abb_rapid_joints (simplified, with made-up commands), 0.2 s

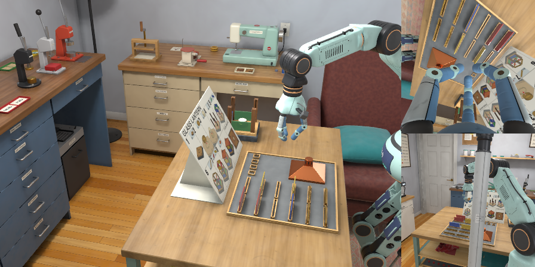R joints -36 40 57 -3 78 41, 508 364 1107, 0 1 -100, 100 -7 0, 20, tips 0 -18 147, 16 9 146, -16 9 147. Torso joints 306. Base. Camera 560 1626 1780, 17 -86 -48, -98 -19 0
MoveAbsJ [-35.9,40.0,57.5,-3.0,77.9,40.7], v10, fine, tool0;
g_MoveTo 20.0;
Set_thumb [0.0,-17.8,146.9];
Set_index [15.8,9.0,146.2];
Set_middle [-15.6,9.1,146.5];
Set_torso [305.7];
Set_base [0.0,0.0,0.0];

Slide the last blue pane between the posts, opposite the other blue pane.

MoveAbsJ [-37.9,43.1,58.3,-3.2,74.0,42.9], v300, fine, tool0;
g_MoveTo 20.9;
Set_thumb [0.0,-18.1,146.9];
Set_index [16.4,9.4,146.2];
Set_middle [-16.1,9.5,146.6];
Set_base [-0.1,0.0,0.0];
